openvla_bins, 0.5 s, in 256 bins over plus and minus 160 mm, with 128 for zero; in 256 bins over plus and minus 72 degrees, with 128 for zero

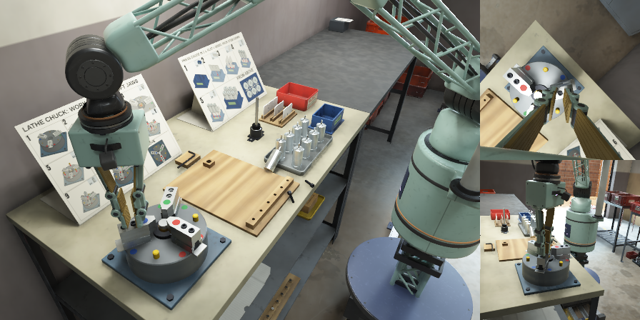R -238 122 759, 0 81 59, -100 3 -5, 18. Base. Camera 701, 1 -81 -58

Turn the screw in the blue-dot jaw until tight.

128 128 128 128 64 82 26 128 128 128
